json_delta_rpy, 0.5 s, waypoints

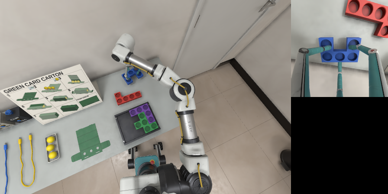R 758 41 881, 1 0 -100, 4 100 0, 68, tips 0 -38 198, 35 21 199, -36 22 199. Base. Camera 276 -8 1640, 35 -4 -93, -11 -99 0

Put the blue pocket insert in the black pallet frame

{"arm": {"position": {"x": -163.4, "y": 4.8, "z": 18.6}, "rotation": {"roll": -0.3, "pitch": 0.2, "yaw": 34.1}, "grip": 0.30, "thumb": {"thumb_x": 0.0, "thumb_y": 42.4, "thumb_z": -13.8}, "index": {"index_x": -54.2, "index_y": -32.7, "index_z": -23.7}, "middle": {"middle_x": 54.9, "middle_y": -33.8, "middle_z": -24.6}}, "base": {"forward": 0.0, "left": 0.1, "turn_left": 0.0}}
